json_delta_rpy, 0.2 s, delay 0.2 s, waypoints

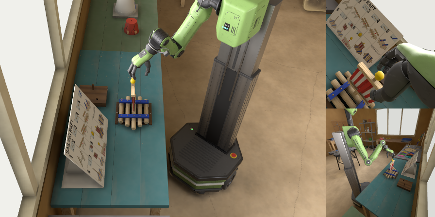R 475 -257 288, 0 1 -100, 89 -46 0, 49, tips 16 15 124, 24 79 126, 6 79 125, -10 40 66. Base. Camera 1529 607 1482, -58 -38 -72, -62 78 8

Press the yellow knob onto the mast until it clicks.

{"arm": {"position": {"x": -0.7, "y": -2.0, "z": -13.7}, "rotation": {"roll": 0.0, "pitch": -0.2, "yaw": 0.0}, "thumb": {"thumb_x": 0.0, "thumb_y": -0.9, "thumb_z": 0.1}, "index": {"index_x": 0.0, "index_y": 0.1, "index_z": 0.0}, "middle": {"middle_x": 0.0, "middle_y": 0.1, "middle_z": 0.0}, "ring": {"ring_x": 0.0, "ring_y": 0.2, "ring_z": -0.6}}}
